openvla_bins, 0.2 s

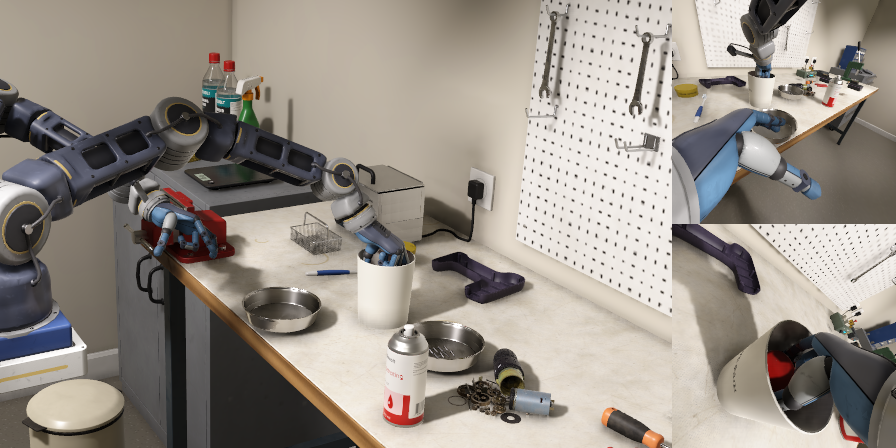R 95 103 1925, -4 94 34, 97 12 -22, 41, tips 12 2 104, 12 74 105, 5 38 52, -8 37 46. L -280 50 1879, 14 79 -60, -98 3 -19, 81, tips 13 11 103, 20 -89 104, 5 -90 105, -8 -34 55. Camera 836, 4 -94 -34

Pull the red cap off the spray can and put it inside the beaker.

128 141 133 128 128 128 83 129 129 128 128 128 128 128 128 128 128 128 128 128 128 128 128 128 128 255 128 128 128 128 128 128 128 128 128 128 128 128
